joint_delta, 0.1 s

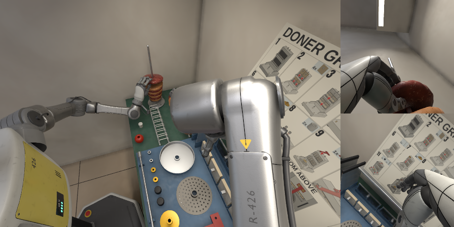R joints 89 59 -43 95 -107 100 -130, 620 -170 511, 0 0 -100, 100 0 0, 104, tips 9 -10 133, 25 112 135, 7 113 135, -11 113 131. L joints 16 54 -39 81 -83 -79 128, 655 510 245, 81 59 3, 1 4 -100, 19, tips 15 -30 134, 25 -66 135, 7 -64 135, -12 -63 132. Torso joints 689. Base. Camera 400 -318 899, 28 60 -75, 88 -46 -4

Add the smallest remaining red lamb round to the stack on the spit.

Rt500500500m500500500r500500500 L500499500501498498498501t500499499i500496500m500496500r500497500 B500500500
